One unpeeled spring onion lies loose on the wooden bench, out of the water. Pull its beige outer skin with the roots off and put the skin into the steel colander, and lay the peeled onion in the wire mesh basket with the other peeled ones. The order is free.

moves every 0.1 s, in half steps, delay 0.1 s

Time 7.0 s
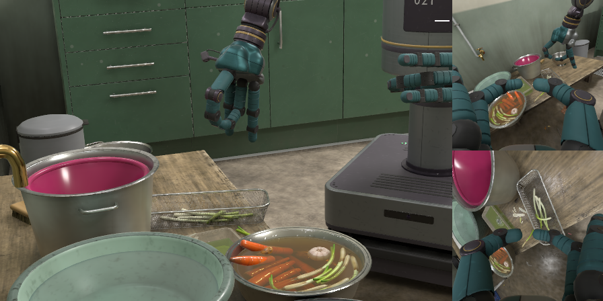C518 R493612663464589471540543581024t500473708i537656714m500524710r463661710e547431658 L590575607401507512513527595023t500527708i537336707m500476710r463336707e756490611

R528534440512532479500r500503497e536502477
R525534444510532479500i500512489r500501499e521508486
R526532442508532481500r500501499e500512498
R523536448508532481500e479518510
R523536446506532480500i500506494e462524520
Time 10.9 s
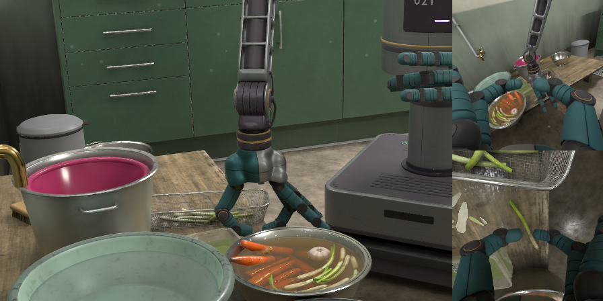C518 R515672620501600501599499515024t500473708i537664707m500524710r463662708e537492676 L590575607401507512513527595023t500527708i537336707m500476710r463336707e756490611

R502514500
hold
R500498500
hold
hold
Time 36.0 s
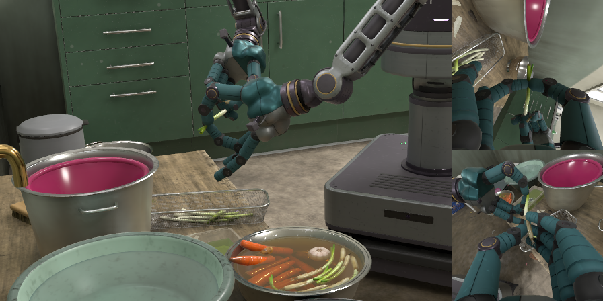C518 R500601686480551416411527538000t500487731i537507734m500509735r463507734e498452725 L485606647414534537462407497000t500516708i537375732m500490710r463375732e633490620

R448506523512500503500m500498499e500484496 L501508510486506499500
R437502526512500503500 L500510516478510498500
R429508531514500501500t500499500i500501500m500501500r500501500 L502518518470514495500
R421508533516500504500 L502522520469518493500
R417508532518500504500t500501500 L500522520467518493500
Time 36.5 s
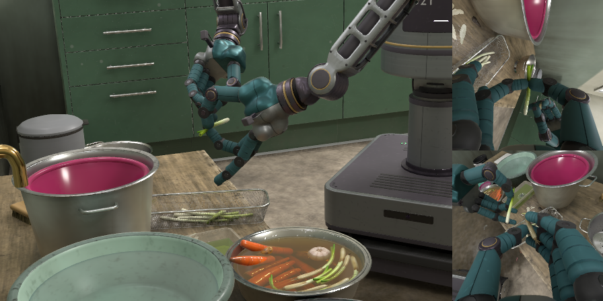C518 R482604693480559422411521539000t500487731i537507734m500509734r463507734e498446726 L485611650418543538461410519000t500516708i537375732m500490710r463375732e629487621

R417510532518502504500m500498500 L500526518467518493500
R416510534518502504500i500499500r500499500e503492490 L502526518464518495500
R416512534518502506500t500502499e503498488 L502526516464518495500
R417512532518502506500m500499499e503506486 L502526516467518493500
R417514532518502506500t500501500 L501526514467516493500
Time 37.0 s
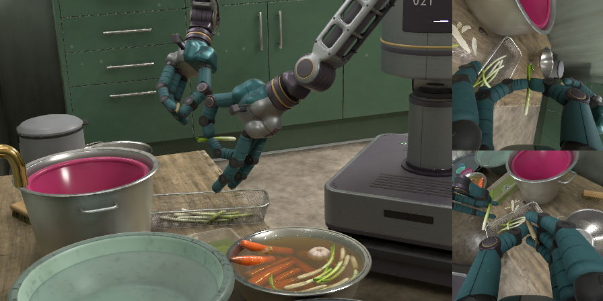C518 R461608702479569430410514541000t500490730i537506734m500507734r463507734e498445725 L485619654426558535463422551000t500516708i537375732m500490710r463375732e622483625

R417518532518502506500 L501528514467516493500
R417518532518502506500 L503528514467516493500
R419520532518502506500 L501528512467518493500
R419522530520502506500i500501500e503528490 L501528512467518493500
R419526528520502506500e505534486 L501530512466518495500
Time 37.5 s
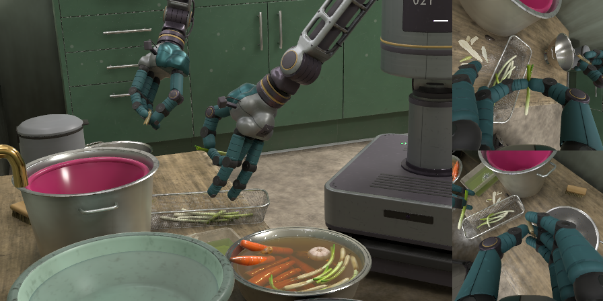C518 R439615711478577440409507541000t500488731i537506734m500510735r463506734e498449725 L485628657434571526470443576000t500516708i537375732m500490710r463375732e615481631

R421528527518504506500m500497499e505546488 L503530510464516495500
R421532525518504506500 L503532510464516495500
R425538523517502508500t500502499 L501530510467516493500t500495496i500501500m500505497
R426546519517502508500 L501530510466516495500
R432554518517502508500i500499500 L501530508466516495500
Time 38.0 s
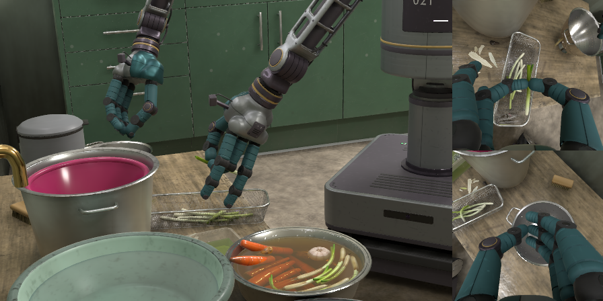C518 R421624717477584450409500541000t500487732i537507734m500511735r463506734e499459725 L485636658440579515480467592000t500516708i537376732m500490710r463375732e610482637

R441562508517502508500t500502499i500500499r500501500 L505534509464516495500t500497498i500494497m500503499r500495497
R451566503517504510500t500501499i500501500m500496499 L501530508466516495500i500489495r500490495
R464568497515504509500i500501500m500497499 L503536508470514495500i500487494r500488494
R476564494513504509500 L503538506476510496500i500490495r500490495
R487556491511502509500e524576498 L504540502486504497500t500496497i500496498m500504498r500496498
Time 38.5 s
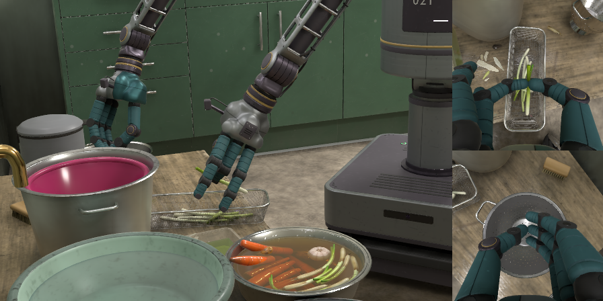C518 R407642718476589463409492540000t500486732i537508734m500511736r463507734e503483729 L485647659445583499494497600000t500516708i537364726m500489711r463364726e603487651

R493548491507502507500 L504534502i500502501m500505498r500502501
R497538492 L504524502t500495497i500506503m500506498r500506503
R498526498t500500499i500501500m500498498r500501500 L504512502t500497498i500504502m500504499r500504502
R502512498t500494500i500508501m500505499r500508501 Lt500499500i500498499m500501500r500498499
Rt500486500i500517501m500511499r500517501 Lt500501500i500496498m500499500r500496498
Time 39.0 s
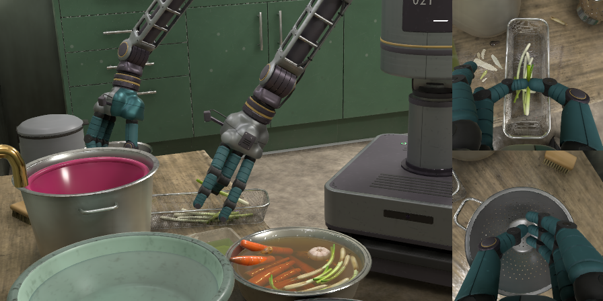C518 R405652717474590466409489541000t500485731i537509734m500512735r463509734e507495731 L485654659445584498494499600000t500516708i537366727m500489711r463366728e602492657

R504498500t500483501i500519501m500517500r500519501 Lt500502500i500496498m500498500r500496498
Ri500514500r500515500 Lt500503500m500497500
Lt500503500m500497500
Lt500508500i500488492m500491500r500488492
Rr500501500 Lt500508500i500481488m500490500r500481487
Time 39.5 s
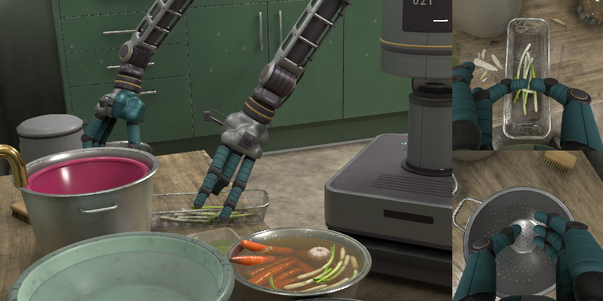C518 R405652717473590466410488541032t500469732i537528735m500529735r463529735e507495731 L485654659445584498494499600007t500520708i537361724m500485711r463361725e602492657

Li500481487r500481487
Li500486489r500486489
Li500491493r500491493
L506496501i500494495r500494495
R504492502 L508496501r500496497
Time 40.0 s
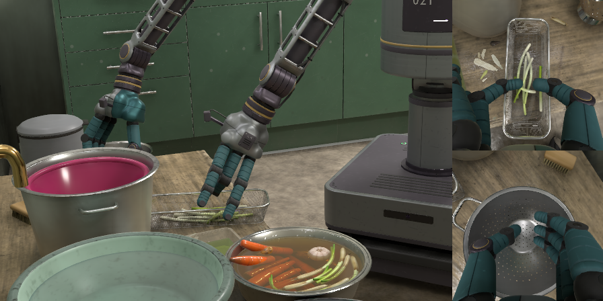C518 R405652717473590466410488541032t500468732i537528735m500529735r463529735e507495731 L485654659445584498494499600021t500527708i537338708m500477711r463338709e602492657

Li500499499
hold
R504494500
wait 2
R504486502 L504484500
R506474505 L506468501
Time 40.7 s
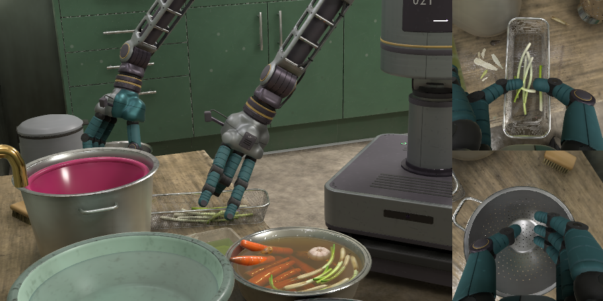C518 R405652717473590466410488541032t500468732i537528735m500529735r463529735e507494731 L485654659445584498494499600022t500527708i537336707m500477711r463336707e602492656

R508460505 L510448499
R512448505 L520436498
R517438508500498500500e487442473 L533422493502502502500
R525430508498496500500e487434473 L547414486501502506500
R533426507494492499500 L564414480501502512500e579466385
